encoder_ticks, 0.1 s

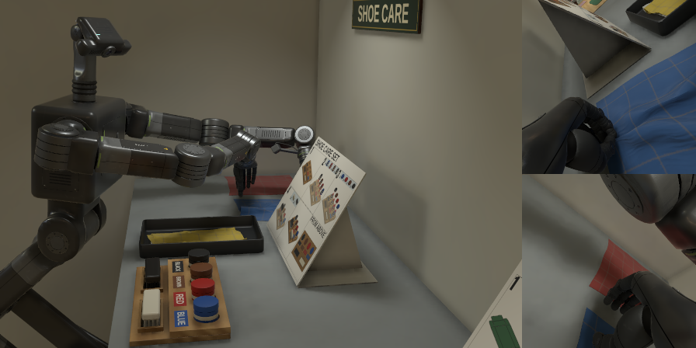R joints 82 -20 -83 51 97 -52 -35, 417 319 42, -2 14 -99, -13 98 14, 41, tips 15 18 125, 21 74 125, 4 74 126, -13 75 122, -28 77 109. L joints 79 29 -63 39 102 -78 -73, 640 248 16, 1 -2 -100, -25 97 -2, 0, tips 17 -50 117, 21 -59 123, 5 -61 123, -13 -64 122, -27 -66 110. Torso joints 236. Base. Camera 634 -1601 602, -7 96 -25, 100 8 0
2979,1816,1102,2632,3150,1462,1646,41,15,18,125,21,74,125,4,74,126,-13,75,122,-28,77,109,2947,2380,1334,2489,3213,1166,1215,0,17,-50,117,21,-59,123,5,-61,123,-13,-64,122,-27,-66,110,236,0,0,2048

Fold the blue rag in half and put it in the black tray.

2997,1846,1093,2652,3181,1434,1621,41,15,19,125,21,74,125,4,74,126,-13,75,121,-28,77,109,2943,2384,1335,2491,3214,1166,1212,0,18,-57,115,20,-50,121,5,-56,123,-13,-59,122,-27,-61,109,237,0,0,2048
